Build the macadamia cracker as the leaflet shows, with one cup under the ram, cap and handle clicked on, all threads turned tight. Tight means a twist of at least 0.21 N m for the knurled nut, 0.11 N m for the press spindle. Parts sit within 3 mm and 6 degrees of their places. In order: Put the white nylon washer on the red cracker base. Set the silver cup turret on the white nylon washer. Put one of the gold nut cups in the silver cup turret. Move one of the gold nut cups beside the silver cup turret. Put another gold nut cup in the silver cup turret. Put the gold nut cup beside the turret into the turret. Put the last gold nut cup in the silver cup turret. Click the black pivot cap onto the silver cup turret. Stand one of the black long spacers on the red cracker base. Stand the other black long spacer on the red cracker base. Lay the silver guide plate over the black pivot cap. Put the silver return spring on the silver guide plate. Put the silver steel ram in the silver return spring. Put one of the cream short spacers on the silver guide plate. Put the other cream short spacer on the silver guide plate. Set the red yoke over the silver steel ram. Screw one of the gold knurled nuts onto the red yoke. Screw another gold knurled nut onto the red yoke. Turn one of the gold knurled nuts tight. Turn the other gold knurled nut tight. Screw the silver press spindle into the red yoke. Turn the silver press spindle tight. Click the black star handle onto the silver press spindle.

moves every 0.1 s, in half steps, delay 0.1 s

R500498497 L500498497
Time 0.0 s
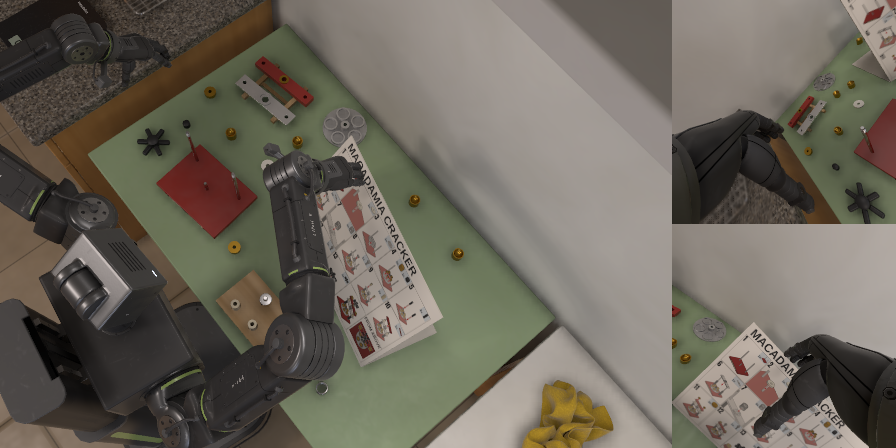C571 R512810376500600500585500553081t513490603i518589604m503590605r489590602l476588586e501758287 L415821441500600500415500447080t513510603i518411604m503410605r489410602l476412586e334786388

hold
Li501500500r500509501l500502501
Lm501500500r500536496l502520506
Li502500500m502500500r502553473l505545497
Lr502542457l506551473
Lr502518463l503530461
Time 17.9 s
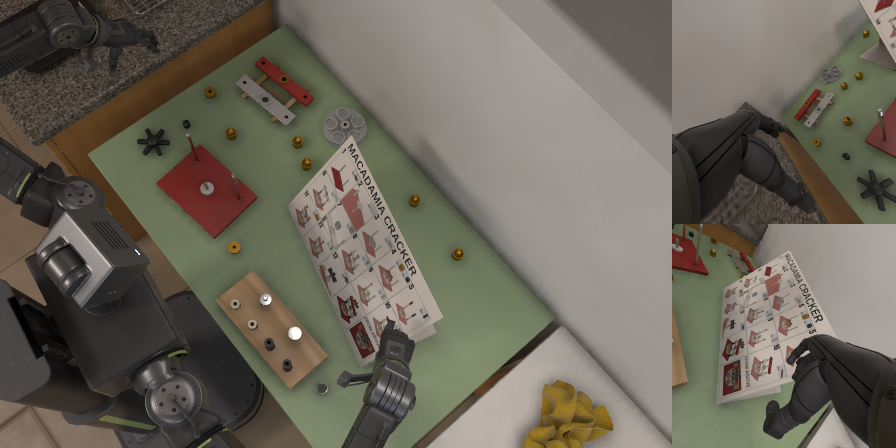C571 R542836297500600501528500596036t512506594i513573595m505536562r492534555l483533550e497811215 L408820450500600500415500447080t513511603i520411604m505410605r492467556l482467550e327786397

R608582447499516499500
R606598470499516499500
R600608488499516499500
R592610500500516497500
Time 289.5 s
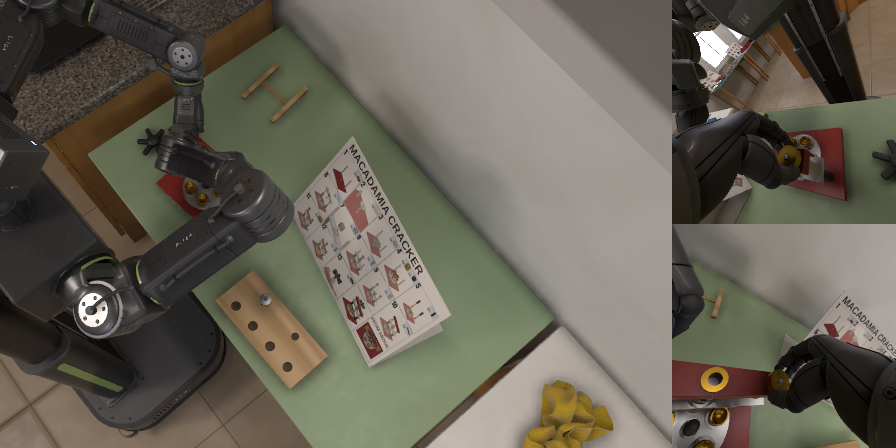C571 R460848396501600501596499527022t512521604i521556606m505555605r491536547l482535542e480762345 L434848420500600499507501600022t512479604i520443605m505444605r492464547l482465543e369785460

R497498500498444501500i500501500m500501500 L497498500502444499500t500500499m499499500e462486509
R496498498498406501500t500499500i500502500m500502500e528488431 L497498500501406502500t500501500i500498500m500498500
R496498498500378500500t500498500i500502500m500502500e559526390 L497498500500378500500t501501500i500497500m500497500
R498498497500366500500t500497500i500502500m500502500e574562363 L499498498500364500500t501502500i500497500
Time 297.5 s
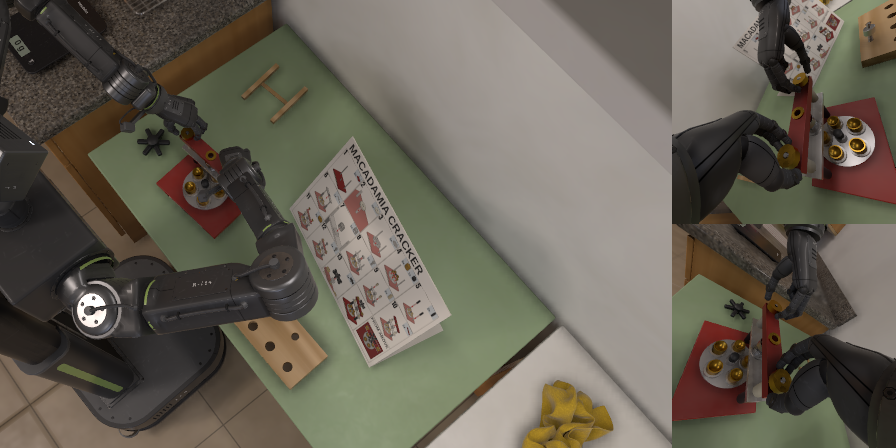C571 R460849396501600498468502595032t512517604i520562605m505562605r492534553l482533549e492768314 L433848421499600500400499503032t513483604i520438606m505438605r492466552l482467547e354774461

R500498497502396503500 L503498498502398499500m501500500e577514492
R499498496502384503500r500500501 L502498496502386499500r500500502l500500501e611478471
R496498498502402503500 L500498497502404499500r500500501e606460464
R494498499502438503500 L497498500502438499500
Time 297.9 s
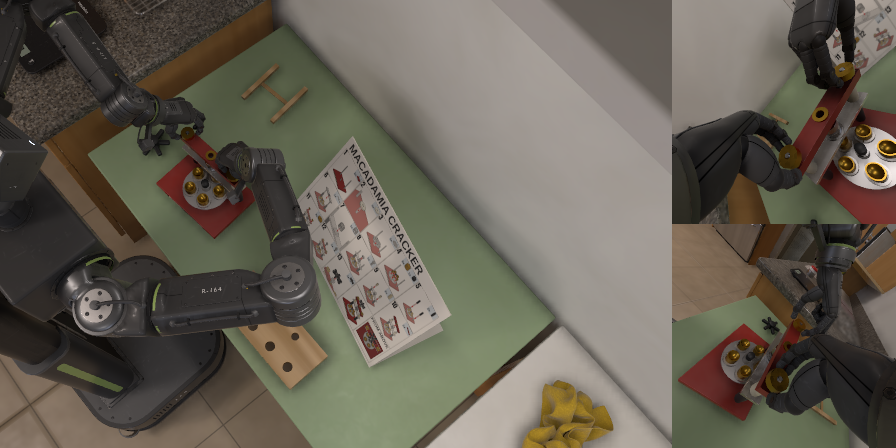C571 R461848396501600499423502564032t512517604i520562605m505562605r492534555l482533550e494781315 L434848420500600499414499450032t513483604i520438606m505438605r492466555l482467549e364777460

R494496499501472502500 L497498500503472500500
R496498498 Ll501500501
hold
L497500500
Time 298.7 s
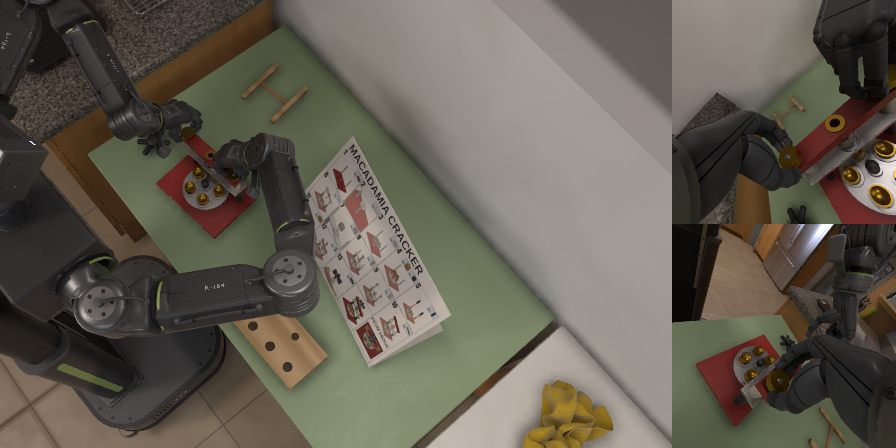C571 R460848396500600500409500541027t512520604i520558605m505560605r492534555l482533550e494785319 L434848421500600500430500428026t513481604i520442605m506442605r492466555l482467550e373773457

R496498498500536500500i499500500m500496500 L499498498500536500500t500501500m500506500
R498498497502554499500m500496500 L499498498500554500500t500495499i499505499m499503499l500500499
R499498498500570500500t501508499i499496499m500498499e498462471 L499498498500570500500t500487497i499509498m499506497r500500498l500500498
R499498498500578500500t502516496i499491498m500494497r500500498l500500498 L498500497500578500500t501482495i499510497m500507496
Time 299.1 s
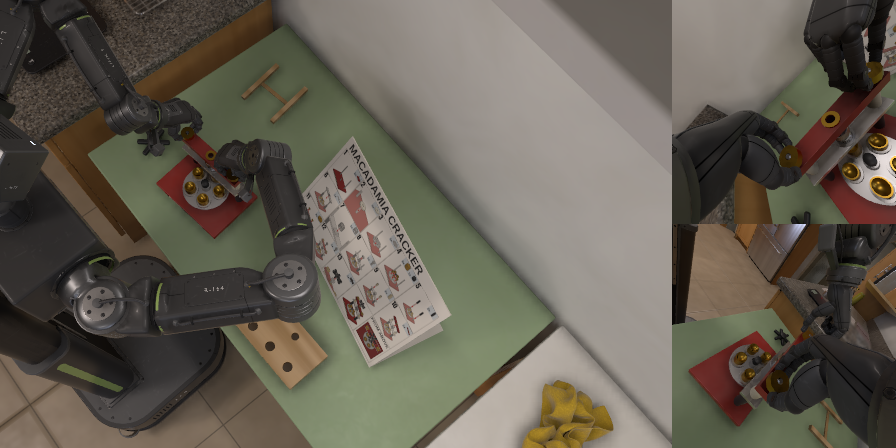C571 R460848396500600500417500556026t512518605i520557605m505557605r492534555l482533550e495783316 L434848421500600500419500441024t513480604i520443605m505444606r492466555l482467550e369770458

R499498498500582500500t502523493i499487497m500490496l501500498 L498498497500582500500t501481494i499511497m500508496r500500498l500500498e429512519
R499498498500582500500r500500498e493454488 L498498497499584498500t501480494i499512497m500509496r500500498l501500498e432520516
R498498497500582500500t505520494r500500498l501500498e499486486 L498498497499584498500i499513496r500500498e442526514
R496498495501584502500t507517495i497490497m499492497r500500498 L498498497499584498500m500510496r500500498l500500498e453522511
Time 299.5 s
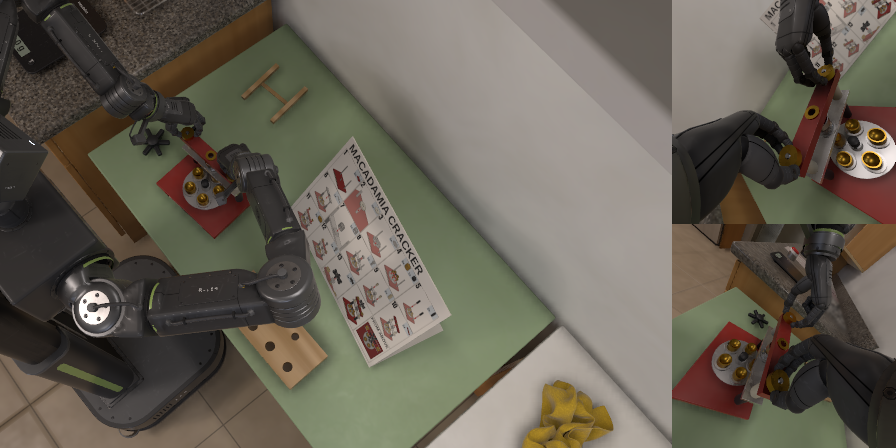C571 R460848396501600499450501586021t509522604i521556606m506556605r492534553l483533548e493774313 L434848421499600501402499482021t513478604i520443605m505445605r492466553l482467548e358771460

R498498497503586500500t509514496i497492497m499493497r500500498l500500498 L498498497500584500500r500500498l500500498e466522508
R499498498503586500500t512516496i497491497m499491497r500500498l500500498 L498498497500584500500e484522505
R499496498502578499500t514517495i498489496m499490496r500500498 L498498497499576498500r500500498l500500498
R499496498502556499500t516519494i498488496m499489496r500500498l500501498 L498498497499552498500
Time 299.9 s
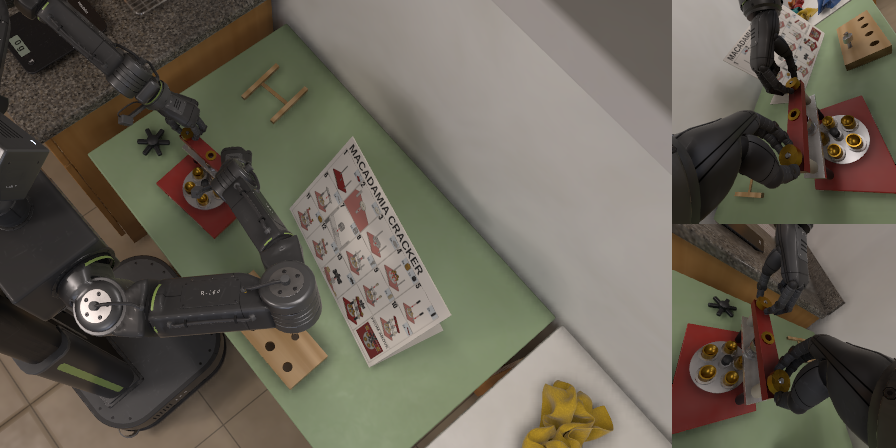C571 R460849396500600499493501600020t505524603i520555605m505557605r492534551l482533546e494777310 L434848421499600501404499529021t513477604i520443605m505445605r492466550l482467545e352775462

Ri497488496r500500498 L498498497499528498500
Rt519519494r500501498 Lt498481494r499499499l500499499
Rt520519494l500501499
hold
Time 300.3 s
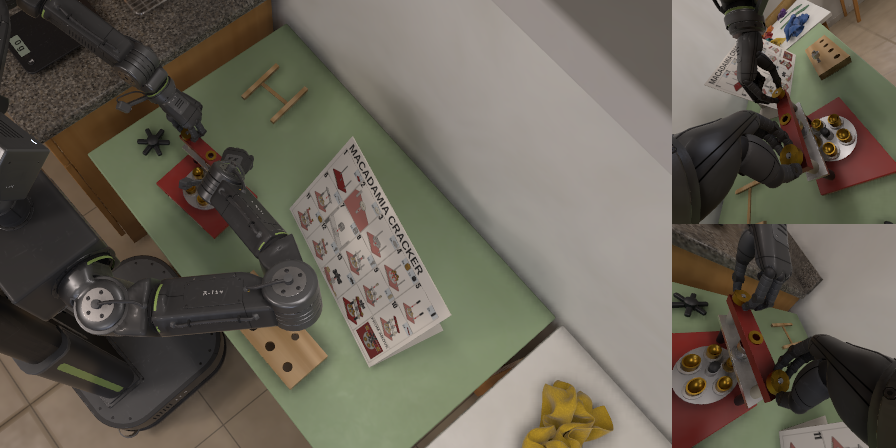C571 R460848396500600500516500599018t503525603i522555605m504555604r492534548l482534544e495780312 L434848421500600501413500550021t516478604i520443605m505446605r492466549l482466544e352776462

Ri496487495r500501499 Lt497481494m500508497r500499499l500499499
hold
R495496496500522500500 L495498496500520500500
R495496496499548498500 L495498496500546500500t496481493r500499499
R495496496499572498500 L495498496500570500500
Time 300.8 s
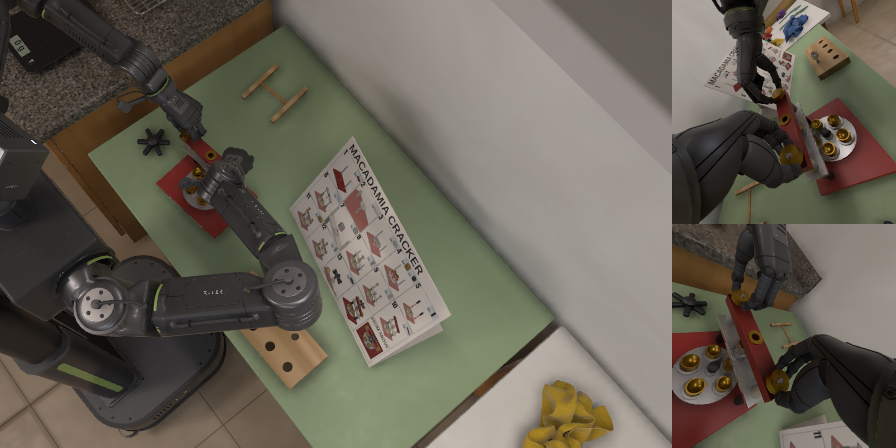C571 R460848396500600500519500598018t504524603i521555605m504555604r492536547l482535543e495780312 L434848421500600501414500551021t515478604i520443605m505446605r492465547l482465543e352776462

R492498499500582500500i497484495m501494498l500501500e492510569 L495498496498582501500
R489496498500568500500 L495498496497568500500
Rt509516495i498489497e493492543 L495498496498544497500t494481493
R487496500499520498500
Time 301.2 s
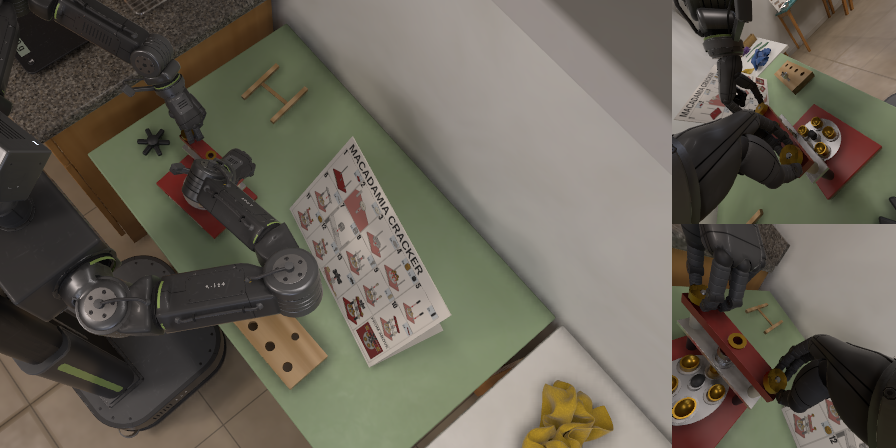C571 R461848396500600501555499584014t503527602i520555605m505552604r492536547l482535543e494782319 L434848421499600500440499580020t516478604i521443605m504446605r492464547l482465543e354782462

Lt491480494
hold
Lt492480493i498510497
Rt513513497m500495498 L496498501500500500500t495487496i499506498m501505498
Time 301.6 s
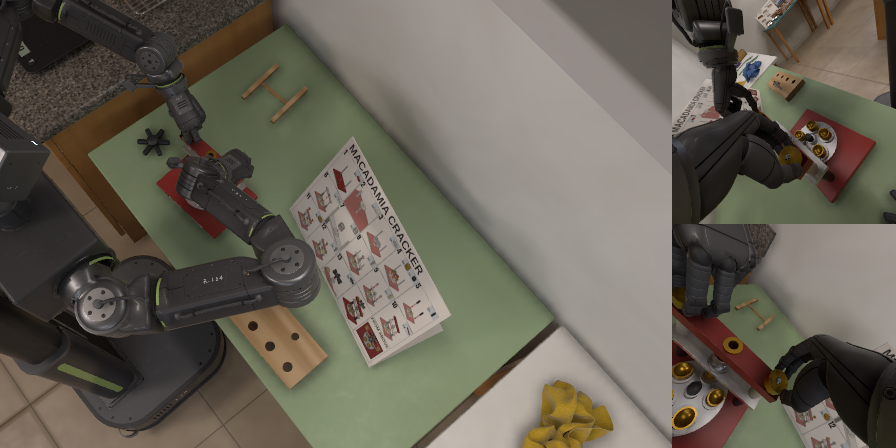C571 R461848396501600501562499579013t500529601i520555605m505553604r492536547l482535543e493781322 L434848420500600500447500585020t516478604i520445605m504446605r492464547l482465543e355784463

R492498499498498501500t512506499i499495498m500499499r500499501l501499502e498490504 L497498500500498500500t499497499i500501499m500501499
R493498500498492501500t512495502i500502499m500505500r500499503e497486502 L497498500500492500500t500501500i500499500m500499500
R493496500497480500500t512489503i500506500m500508501r500499505l501497505 L497498500500480500500t500501500i500499500
R493496500497462500500t513488503i499506500m500507501l500498505 L496498501500462500500t499502500i500498500m500498500
R496498501497436500500t512492502m500504501 L496500501501436502500t499502500i500498500m500498500e485458497
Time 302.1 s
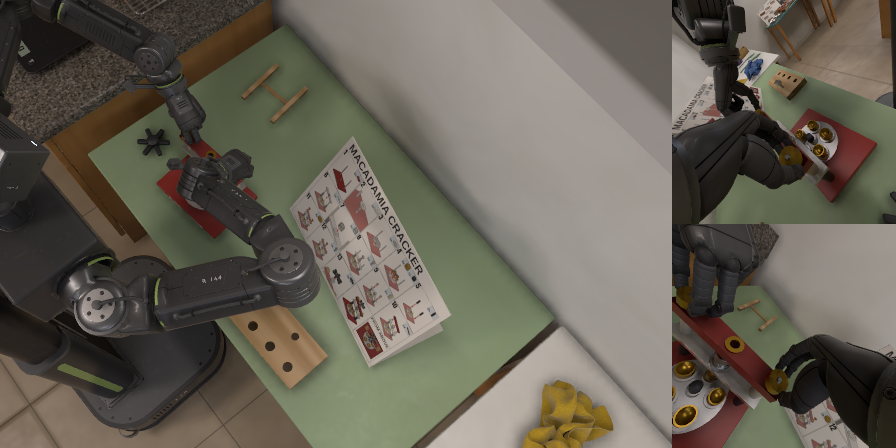C571 R460848396500600501558499581023t505523603i520558605m505558604r492534550l482534546e493779322 L434848420500600500443500582024t517480604i520443605m504444605r492464547l482465543e355783463

R500500500498414501500t505496500r500500502l500500502 L497500500501414502500t500504500i500496500m500497500e484450495
R502500496498398501500t500499500 L498500497500400500500t500503500m499498499e480474497
R502500496500394500500t498501500r500500502 L499498496499396498500i500498500
R499498498501392502500 L499496496499394498500i499500500m500499500r500500501l500500501
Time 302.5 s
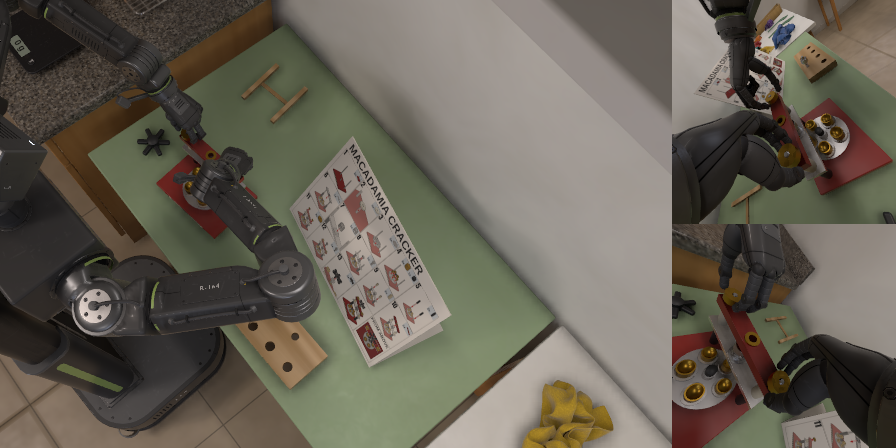C571 R460848396500600499520501598034t515515604i519562605m505562605r492534553l482532550e494777314 L433849421498600501415498553031t516483604i521439605m504440605r492464547l482465543e352777462

R501496502503398500500e491460502 L502496499500396497500t498500500r500501503l500501503
R504494505504404502500t499501500r500499501e501510502 L503494500501400494500t497499500m501499500
R504494505504410502500e512566496 L503496500501404494500m501500500r500502505l501502504
R501498502502402503500 L502496499500400497500r500501504l500500503e565516493
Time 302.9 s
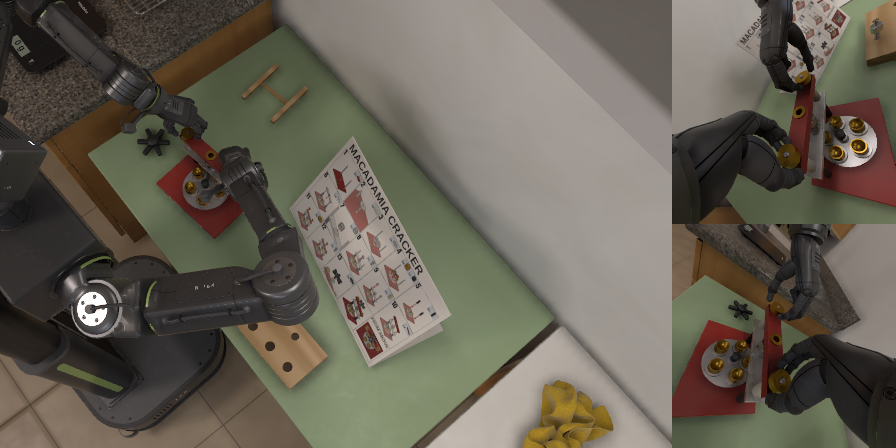C571 R460848396501600498463502593033t513517605i519562605m505562605r492534555l482533550e493771313 L433849421498600500400498498032t515484604i520438605m504439605r492465549l481466545e352781463

R499498496501384502500 L502498496500384500500r500501504e607480479
R498498497502388503500 L500498497503388500500r500500502l500500501e623454467
R496496498502420503500 L499498498504420499500r500500502l500500501
Lt499500500
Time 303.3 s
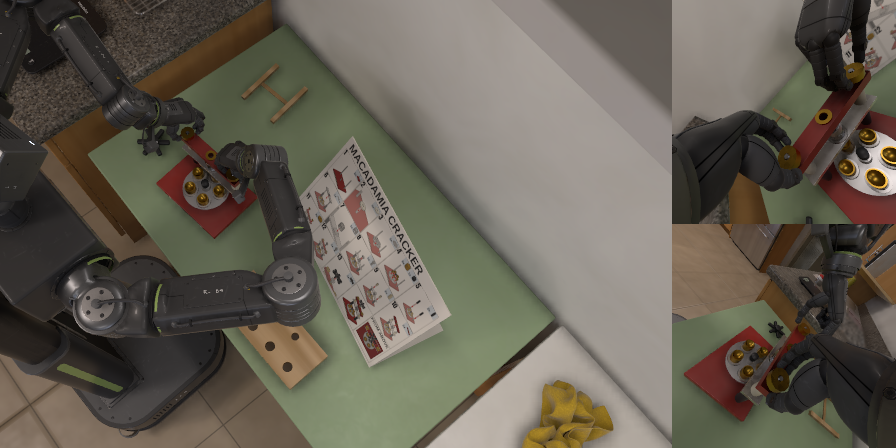C571 R460848396501600499418502557033t512517605i519562605m505562605r492533555l482533550e495784316 L434848420500600498419499442032t513483604i520439605m505439605r492466554l482466548e365781461

Ll500500501
R494498499500496500500 L494498499l501501502
Ll501501501
hold
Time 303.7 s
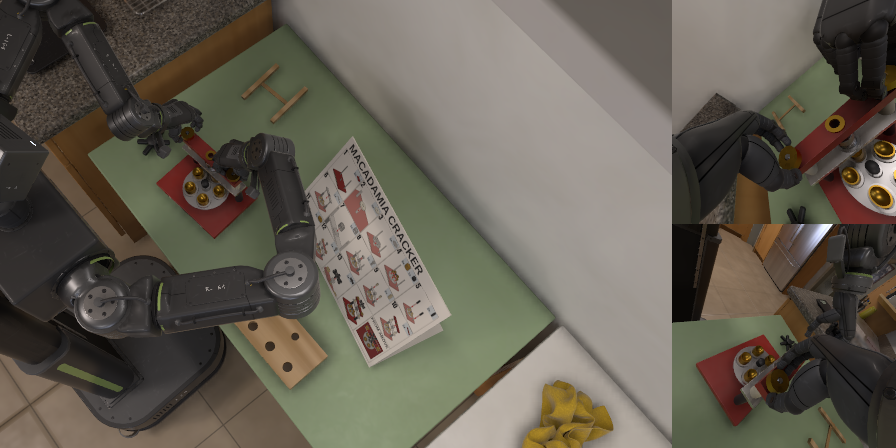C571 R460848396500600500409500541033t512517605i519562605m505562605r492533555l482533550e494786318 L434848421500600500430500428032t513483604i520439605m505439605r492466555l482467549e371778458

Rt500502500i501499500m500498500 Lt500498500i500501500m500502500
R498500497500504500500t500505500i501496500m500495500 L499500498500502500500t500495500i500504500m500505500e502488499
R495500496500508500500t500505500m500495500 L499500498500506500500e500480497
R495498496502518499500t500505500i500496500m500495500 L499498498500518500500t500496500i500504500m500505500e492470499
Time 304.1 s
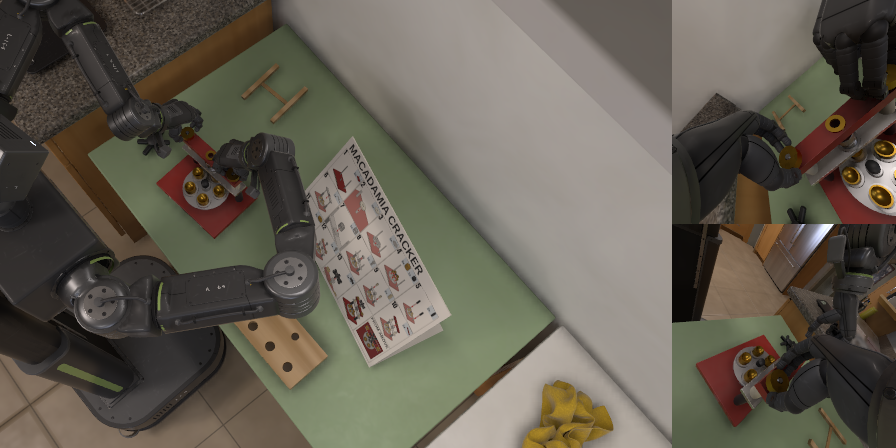C571 R460848396500600500409500541029t513519605i520561605m505560605r492533555l482533550e494786318 L434848421500600500430500429028t513481604i520440605m505441605r492466555l482467550e371778458

R496498498502530499500t501500500i500496501m500495500 L497498500500530500500t500501500i500504500m501500500
R498498497500548500500m500500499 L497498500500548500500t500497500i500501500m500501500
R498500497500566500500i500495500m500500499 L497498500500564500500t501488497i500503499m500505498r500500499l500500499
R498498497500576500500t501507499i499498499m500496499 L497498500500576500500t501479494i499507498m500509497r500500497l500500498
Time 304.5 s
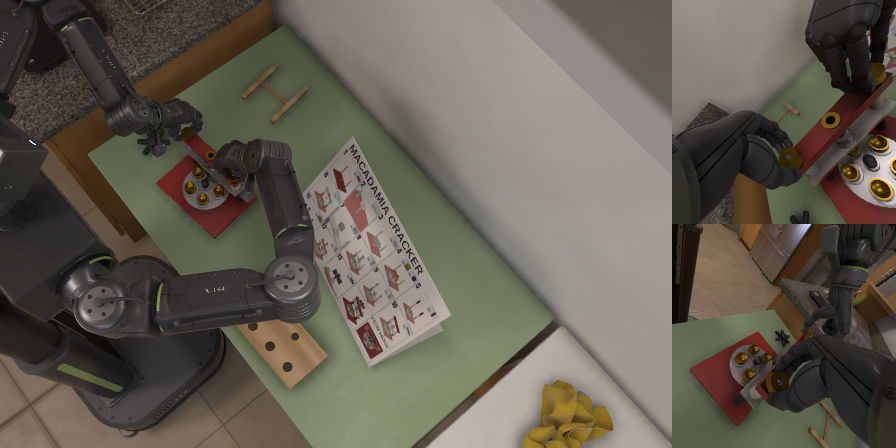C571 R460848396500600500416500554026t512519605i520556606m505557606r492533555l482533550e495785316 L434848421500600500421500439025t513481605i520443605m505443605r492466555l482467550e369774459

R499498498500582500500t501515497i499494498m500491498r500501498l500501499 L498498501500582500500t500478492i499509497m500510496
R500498500500582500500t502522493i498490497m499487496r500500497l500500498 L500498500499584498500t498478493i499511497m500511496l501500498
R499498498500584500500t503523492i498489496m499486494l501500498e494464492 L500498500499586498500t495479493r500500498l501499498e446496506
R499498498501584502500t505522492m499485494r500500498l501500498 L500498497499586498500t493479493r500500498e458506504
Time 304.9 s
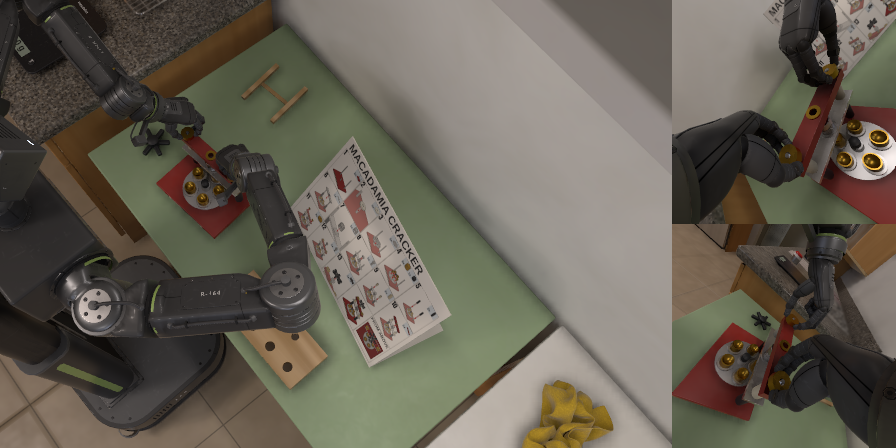C571 R459848396501600499447501585021t510522604i521554605m506558606r492534554l482533549e494778311 L433848421499600500402499478021t518477604i520442605m505445605r492466553l482467548e358773461

R502498499503584500500t508522492i498492497r500500498l501500498 L501498494500586500500i499513497r500500498l500500498e465514507
R504498499503586500500t512522493r500500498l500500498 L500498493500584500500e479522506
R507496500502584499500t516522493i498494498m497483493r500500498l500500498 L500498493499582498500t492481493i499515496m500508497r500500498l500500498e491528504
R507496500502564499500 L500498490499562498500
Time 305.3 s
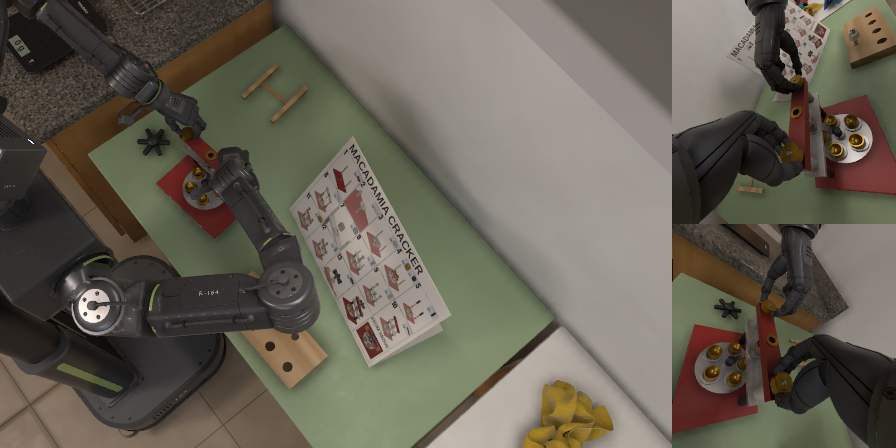C571 R459848396500600499489501599019t503523603i521551604m507559606r492533551l483533546e494777310 L433848422499600501403499525020t518476604i519441606m505446605r492466550l482467545e352774462

R503496498502538499500t519522493i497491497r499500498l500500498
Rt519522493m499486495l500501498 Lt489480493m501505498r500499499l500499499
Ri497490497r500501498
Rt520523492m500486494r500501499 Lt488480492r500499499
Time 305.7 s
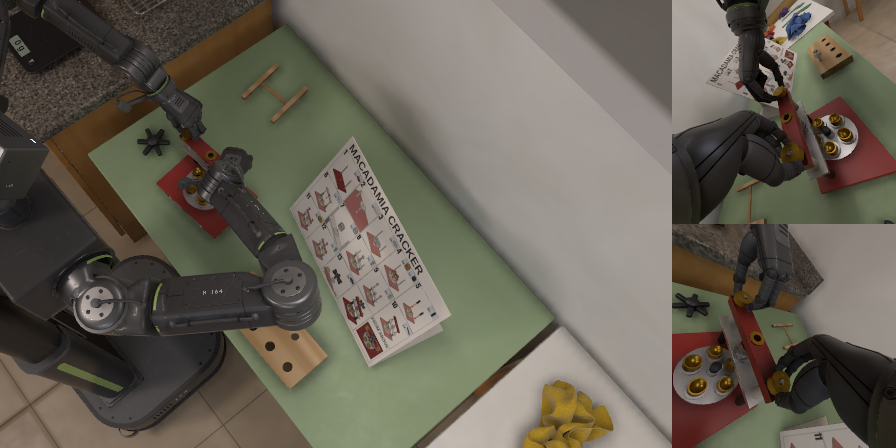C571 R460848396500600500516500599019t503523603i521553605m505556605r492533549l482533544e495780312 L434848422500600500413500549019t519477604i519441606m504448605r492466549l482466544e351777462

hold
Rt512513497i498494498m500492497 Lt495489497i500508498m501502499
R499498498500498500500t501501500i500499500m499499500 L497498490498500501500t499499500i500501500m500501500
R500498497500490500500t500499500i500501500m499501500 L496498491498492501500t500501500i500499500m500499500
R500498497500478500500t501498500i500501500m499501500 L496498491498480501500t499501500i500499500m500498500
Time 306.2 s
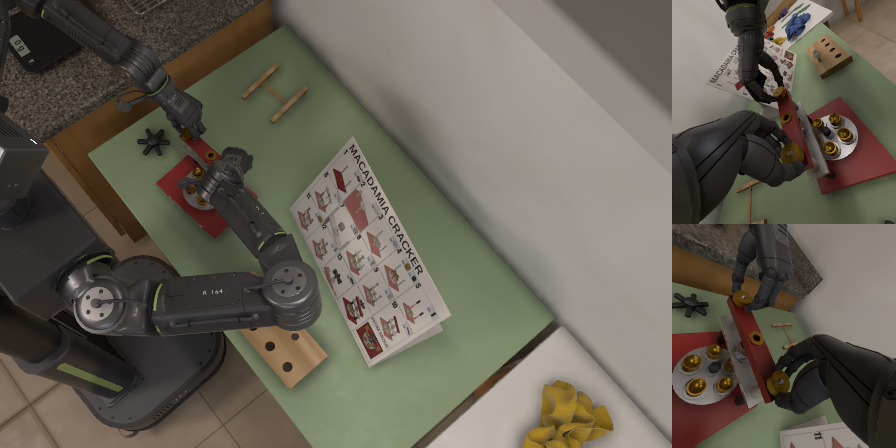C571 R460848396500600500516500599021t502522603i521554605m504557606r492534548l482534543e495780312 L434848422500600500413500549021t520478604i519440606m503449605r492465548l482465543e351777462

R500498497500460500500t501498500i500502500m500502500 L494500489501460502500t499502500i500498500m500497500e497512502
R499498496499432498500t501498500i500502500m500503500 L496500491501434502500t499502500i499497500m500497500e498532504
R499500496500412500500t504495501i499506500m500505500r500500502l500500501e494464502 L497500492501410502500t498504500i500497500m501492500r500501502l500501502
R500498500502402499500t506496501m501503500r500499505l500499504e498488507 L499498496499398498500t496503500i500499500m501491500r500501505l500501503
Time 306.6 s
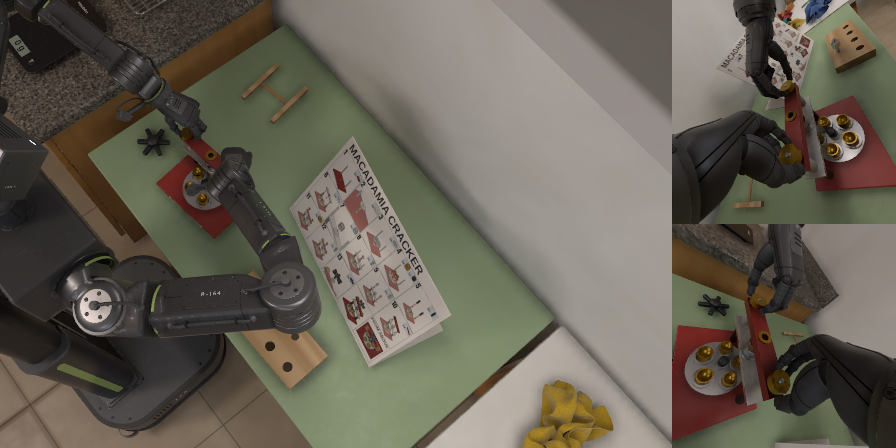C571 R460848396500600499490502599027t503520603i522558605m504560606r492534548l482534543e494778310 L433849421499600501404499526027t519480604i519437606m503444605r492465548l482465543e350778462

R502496503503400500500t507498501i499503500l500499504 L500496497500394497500t496502500i501502500m502493500
R502496503503396500500m501500499 L503496498500390497500t496501500m502498500l501502503e565520496
R500498500502382503500t503500500r500500502 L503498498500380497500m501501500r500500502e602486482
R497498500502380503500t502500500l500500501 L502498499502380499500l500501502e623450470
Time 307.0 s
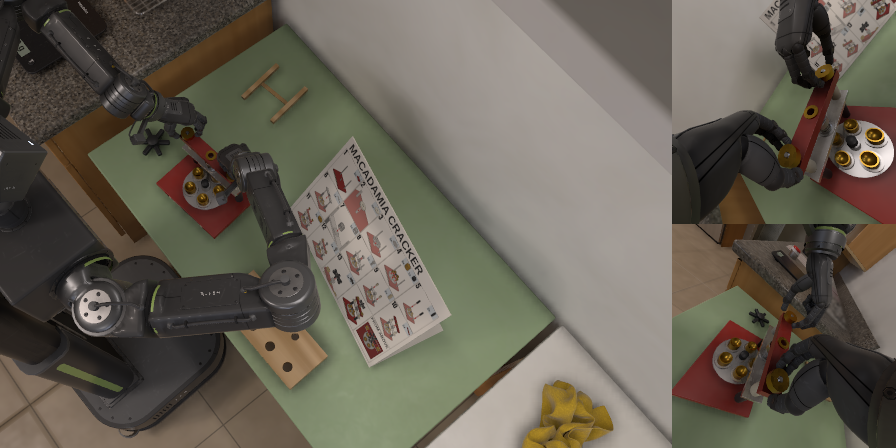C571 R460848396502600499438502579033t511517604i520562605m505562605r492533553l482533547e494779312 L433848421499600499405498469033t514483604i520438606m505437605r492466553l482468547e355784463

R494496499504410505500r500500502l500500501 L500496500503410498500r500500502e601448468
R494496499502450503500l500500501 Lm500501500
Rl500500501 Ll500499501
Rr500501501l500500501
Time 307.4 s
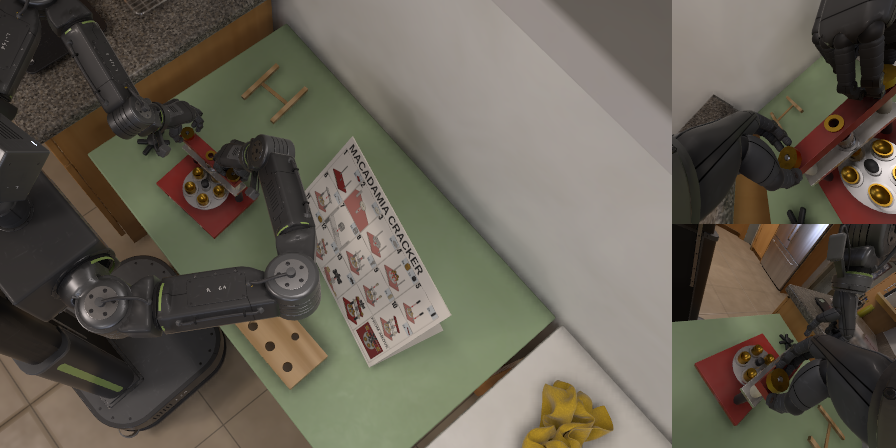C571 R460848396500600500409500542033t512517604i520562605m505562605r492533555l482533548e495787318 L434848421500600499429500429032t513483604i520438606m505438605r492466555l482468549e370778459

Rl501500501
Ll500500501
hold
hold
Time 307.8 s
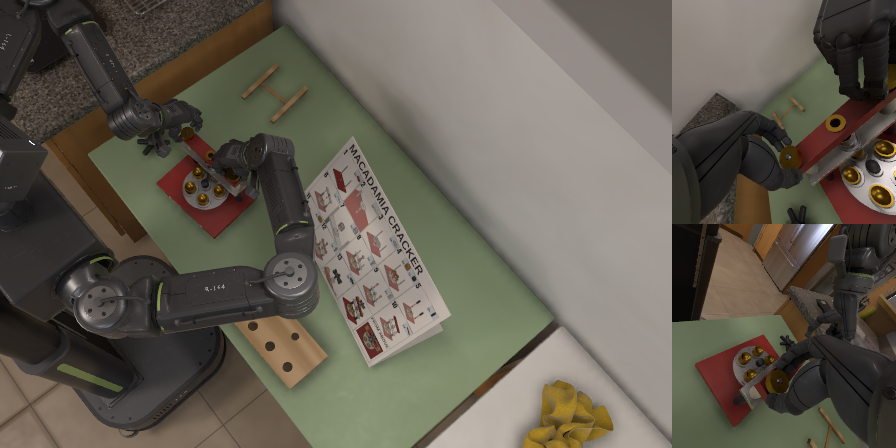C571 R460848396500600500409500541033t512517604i520562605m505562605r492534556l482533550e494787318 L434848421500600500430500428032t513483604i520438606m505438605r492466555l482467550e371777458

R500500497
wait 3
Ri499499500
R496498498500502500500t500505500i499495500m500495500 L499500498500502500500e502492499
R494498495500508500500i500495500 L499500498500508500500e499484498
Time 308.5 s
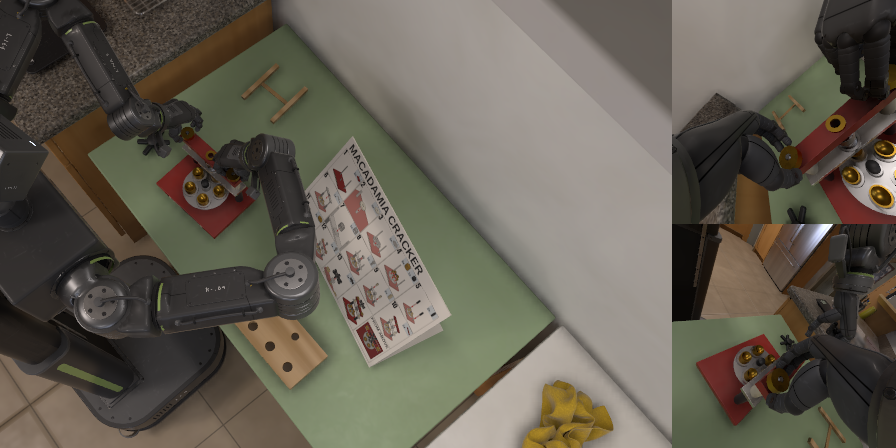C571 R460848396500600500409500541033t512517604i520561605m505562605r492534556l483533550e495787318 L434848421500600500430500428032t513483604i520438606m505438605r492466555l482467550e371777458

R494498495500518500500t500505500i500495500m500495500 L499498498500518500500e494474495
R496498495500532500500t500502500m500495500 L499498498500532500500
R498498497500550500500t502505499m500498499 L498498497500550500500
R498498497500566500500t503514497i499494498m500495498r500500498l500500499 L496498498500566500500
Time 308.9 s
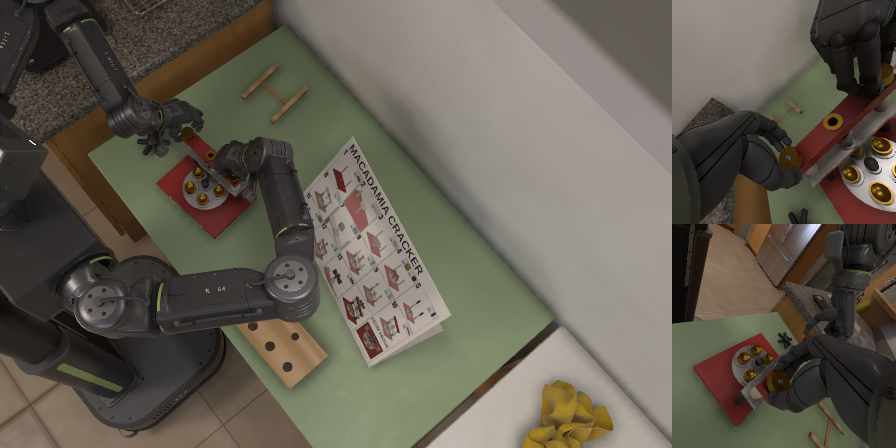C571 R460848396500600500413500549025t511520605i520557606m505558605r492534556l483533550e495786316 L434848421500600500424500434032t513483604i520438606m505438605r492466555l482467550e370774458

R499498498500578500500t504521493i499490497m500491496l500500498 L497498500500578500500
R497498500500582500500t503521493i499489497m500489496r500500497 L497498500500582500500
R498498501500584500500t503517495i498491498m499489496l500500498 L498498501499584498500
R498498501500584500500t506518494i498491497m499487495r500500498l501500498 L500498500499584498500e448498507
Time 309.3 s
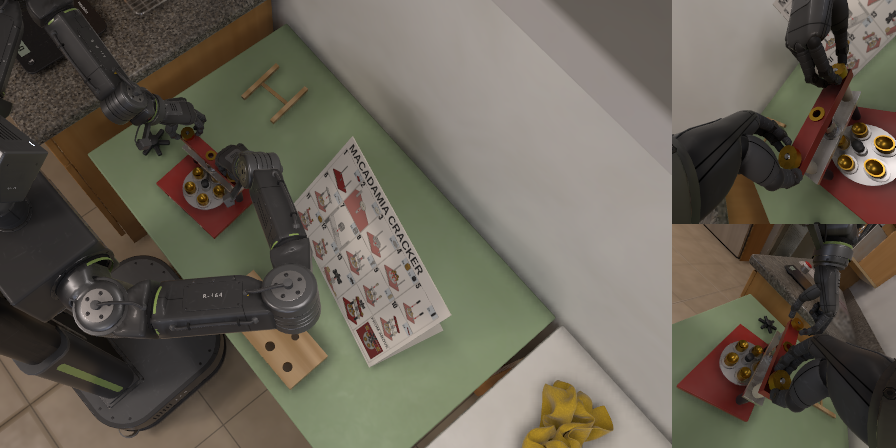C571 R460848395501600499438501579021t510524604i521555605m506559605r492534554l482533548e495781311 L433848420499600500405499469032t513483604i520438606m505438605r492466555l482467550e360773460

R500498500500584500500t509519494r500500498 L501500502499584498500e458506507
R503498500501584502500t511519494i498493498m498486495r500500498l500500498 L501500502499584498500e469514506
R506498501503586500500t513519493i498495498m497485494r500500498 L503500500499584498500e478522507
R507498502503582498500t515519494r500500498l500500498 L503498500499578498500e485526507
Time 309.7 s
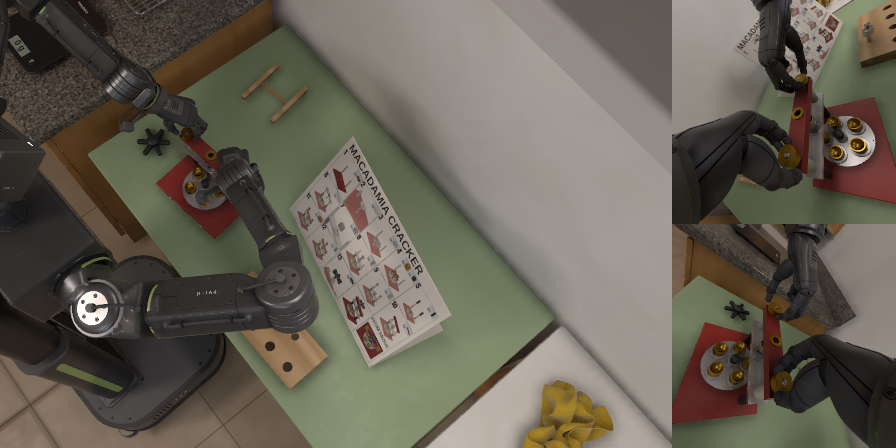C571 R459848395500600498479501598019t505524603i521552604m507560605r492534551l483533546e494775311 L433848421499600501401499516032t513483604i520438606m505438605r492466555l482467550e353773461

R507496502503562498500t517519494r500500498l500501498 L503498498499558498500
R511496502t507518494i498495499m499480493r500501498
Rt499511496i498496499m499480492
Rt495511496i499496499m500486496l500501499
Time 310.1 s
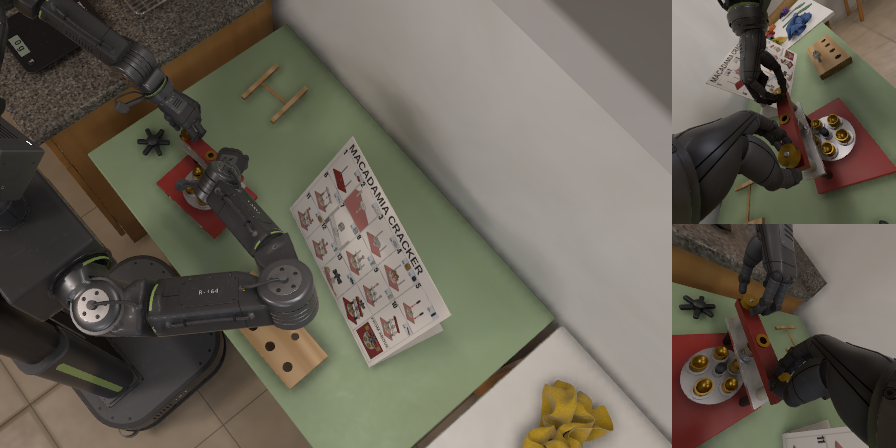C571 R458848396500600500515500599007t521534601i520547603m505559605r492534549l482534543e494780312 L433848421500600500413500549032t513483604i520438606m505438605r492466555l482467550e351777462

Ri499496499m500486496r499501499 Li500500499
Rt494509497m500486495
Rt495505498i499499499m500488495l500500501 L502498496t500505500i500495500m500495500
Rt492490503i501510502m500499499r500499502 L502496496t500511500i500489500m500489500
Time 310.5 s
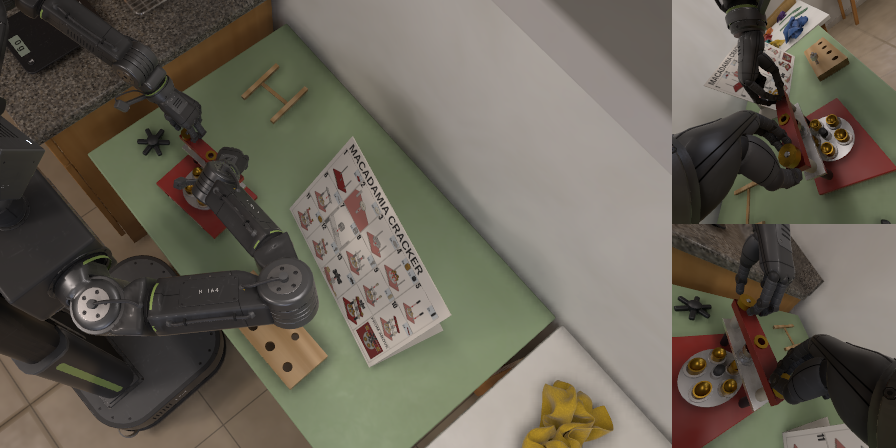C571 R458848396500600500516500599003t521537601i520546604m505558606r491535547l482535543e494780312 L433848421500600500414500550032t513483604i520438605m505438605r492466555l482467550e352777462

R515494494t491473504i501522502m500512499r500499506l500499504 L502494496t500515500i500485500m500485500
R515492493t491468503i501524502m499516499r500499504l500499504 L504492495t500515500i500485500m500485500
R514484489500496500500t490470500i499519499m500515499l500499503 L497482500
R514472482499486498500t496485499i499509499m500507499r500500502 L483464511i500496500
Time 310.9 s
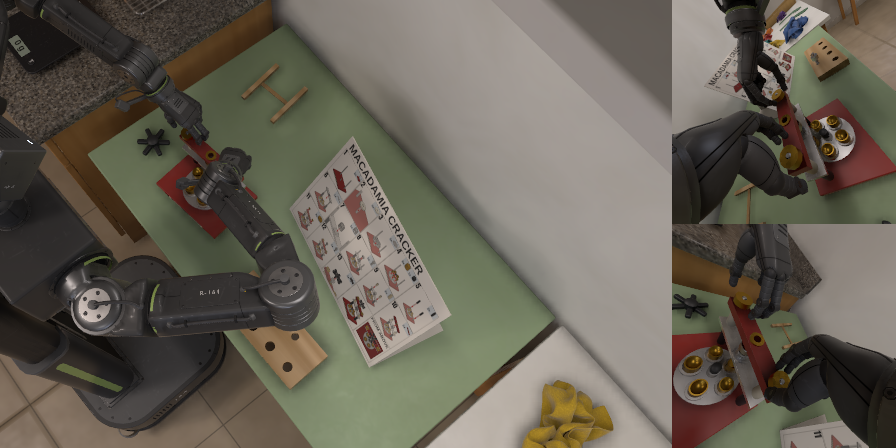C571 R460848396500600500517500598039t515515605i521565606m505568606r491534552l482534546e494779311 L434848421500600500414500550062t513498605i520422605m505423605r492466555l482467550e352777462

R526474462499474498500t499496500m500502500l500500501 L455460530
R549496432499464498500t501502500l500500501 L423472551e398510498
R564520406500456500500r500500502l501500501e486518370 L399498559500502500500e376526492
R569534389501452502500l501500501e477538361 L385522557
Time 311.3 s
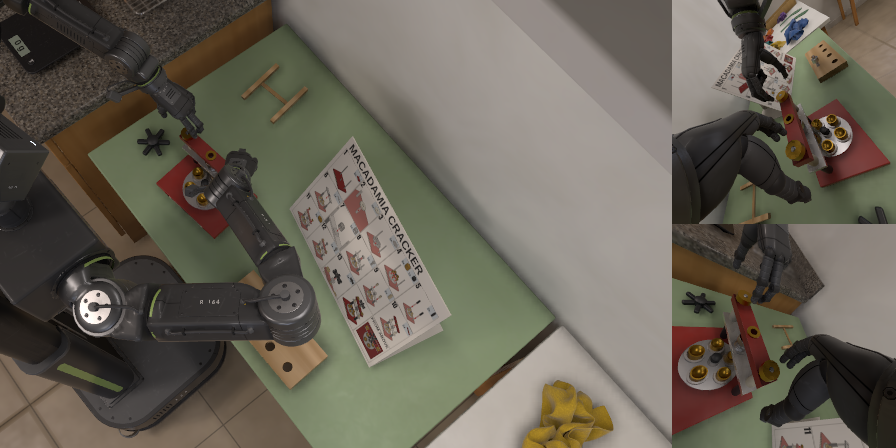C571 R464845391501600500506500600060t512502604i520574605m505575605r491534554l481533548e494777303 L428843425500600500414500550071t513503605i520418605m505418605r492466555l482467550e342776462

R560540377501450502500l500500501e467554357 L392552540e385556477
R548540368500450500500l500500501e453556362 L412584519e417560483
R535540361499450498500 L438610504
R525538358499450498500 L466622498
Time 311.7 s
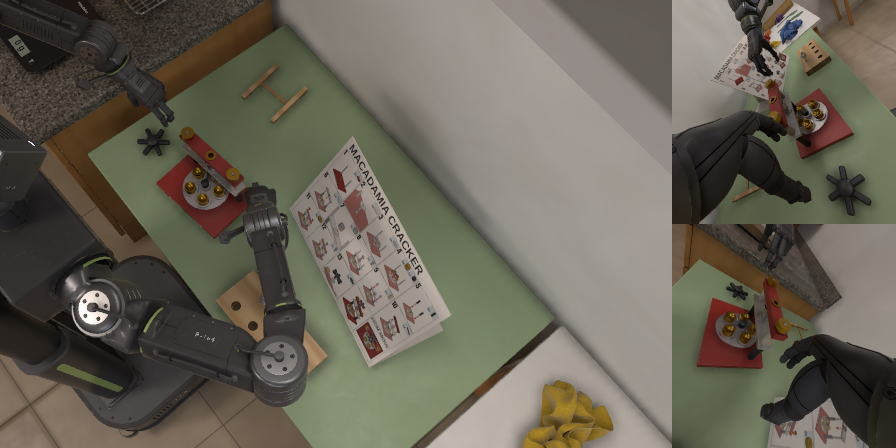C571 R474851372500600500479500598058t513504604i520574605m505575605r491534555l482533549e489784279 L411849432501600500414501551072t513503605i520418605m505418605r492466555l482467550e322784459

R518536358498448501500 L486618498e522546506
R510534362498450501500 L496604498e530540510
R505530371498452501500 L496580498
R501526386498458501500 L496554498
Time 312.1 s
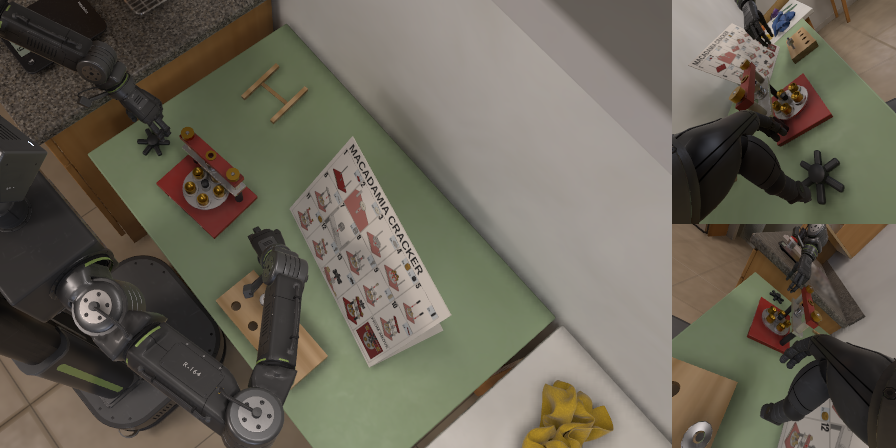C571 R478856349501600501453500588058t513504604i520574605m505575605r491534555l482533549e478791260 L408868432500600500414500551072t513503605i520418605m505418605r492466555l482467550e324792459

R501522412498468501500 L496532498
R499522443496478501500
R499518468496486501500 L500506500
R499512486
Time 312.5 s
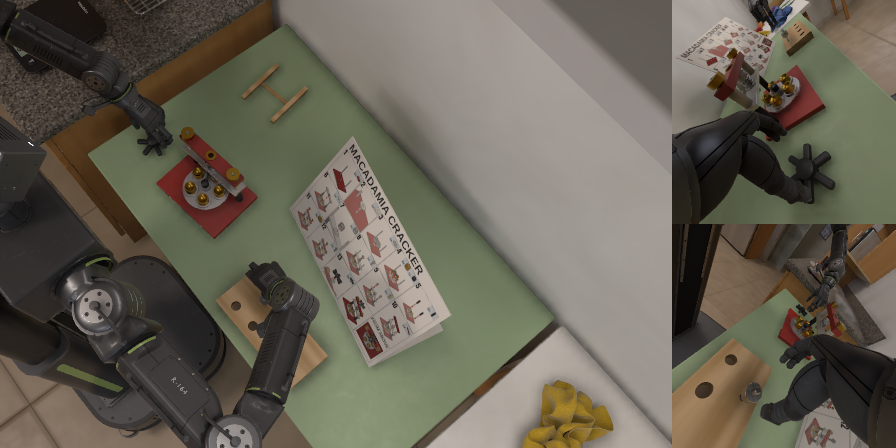C571 R479860334500600502436499577058t513504604i520574605m505575605r491534555l482533549e470793252 L407875432500600500414500551072t513503605i520418605m505418605r492466555l482467550e326794460

hold
hold
hold
hold
hold
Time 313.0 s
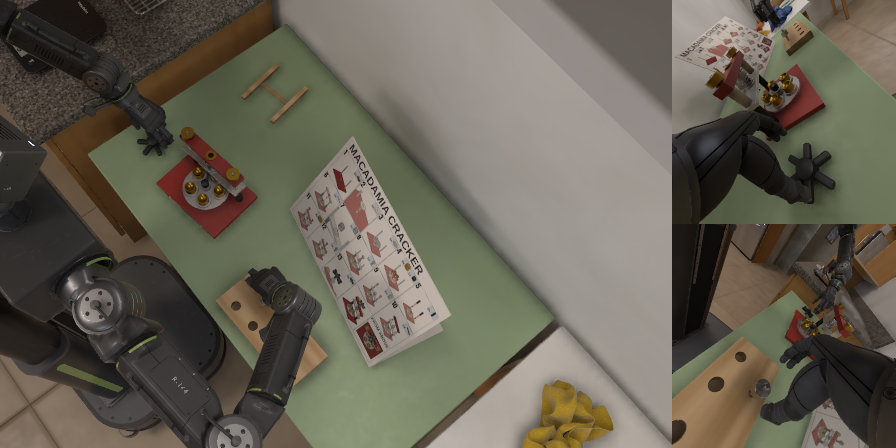C571 R479862332500600500434500575058t513504604i520574605m505575605r491534555l482533549e470793252 L407876432500600500414500551072t513503605i520418605m505418605r492466555l482467550e326794460

R498498501
hold
hold
R497498500
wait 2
R497514500t500507500i500494500m500495500l500500501
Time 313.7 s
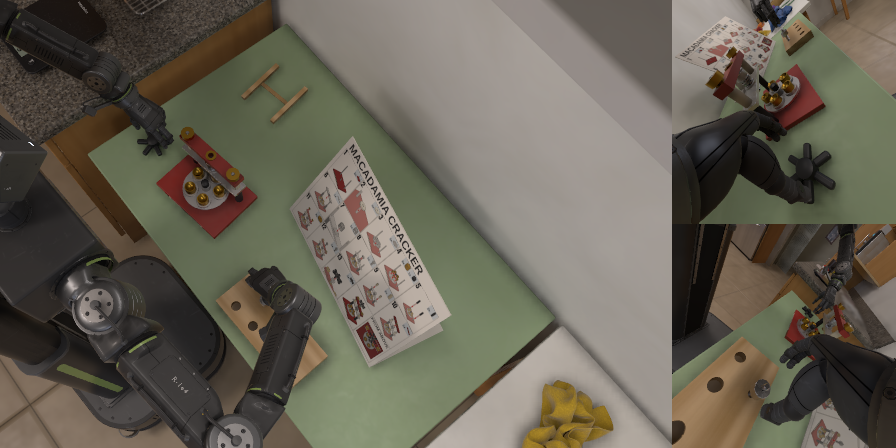C571 R479862332500600500434500575058t513504604i520574605m505575605r491534555l482533549e471793252 L407876432500600500414500551072t513503605i520418605m505418605r492466555l482467550e326794460

R497528500
R496542498t500507500i500494500m500495500
R496546498t500505500i500495500m500495500
R498542497t500504500i500495500m500495500
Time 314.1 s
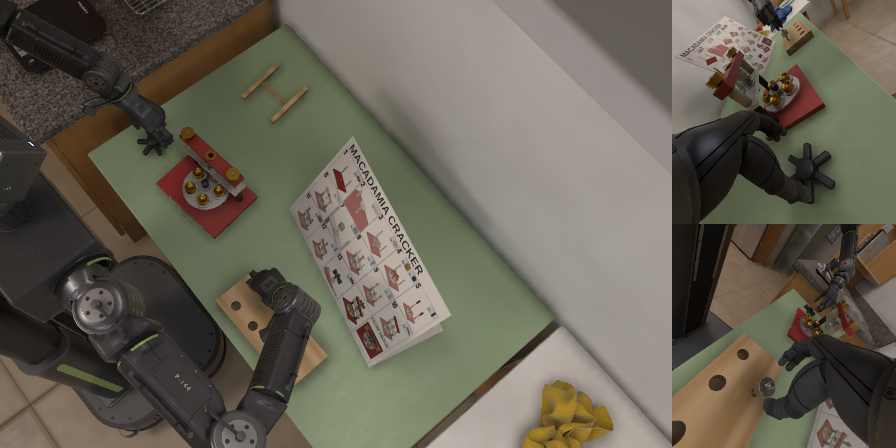C571 R479867332500600500434500575045t513511604i520568605m505570605r491534555l482533550e472793253 L407876432500600500414500551072t513503605i520418605m505418605r492466555l482467550e326794460

R499536498t500504500i500495500m500495500
R499524498t500503500i500495500m500495500 L497498500
R497516500t500504500i500496500m500495500
R497508500i500496500m500495500
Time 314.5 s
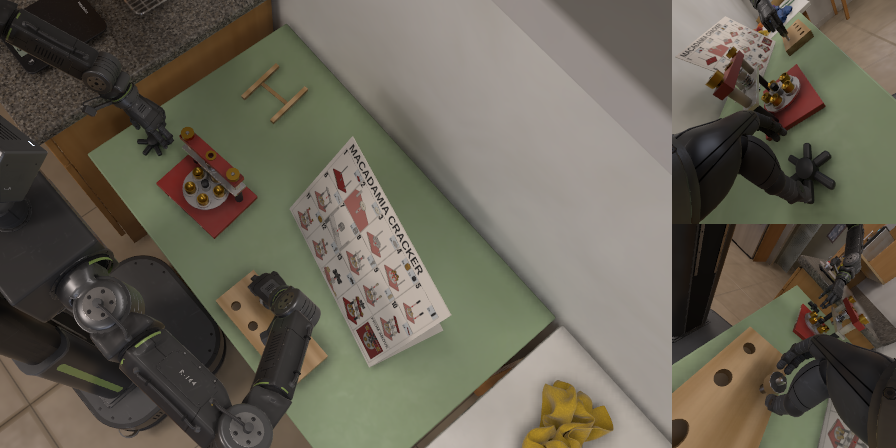C571 R479872332500600500434500575034t513515604i520561605m505563605r491534555l482533550e474793255 L407876432500600500414500551072t513503605i520418605m505418605r492466555l482467550e326794460

Rt500503500i500496500m500495500
Rt500503500i500496500m500495500
Rt500503500i500496500m500495500
Rt500503500i500496500m500495500
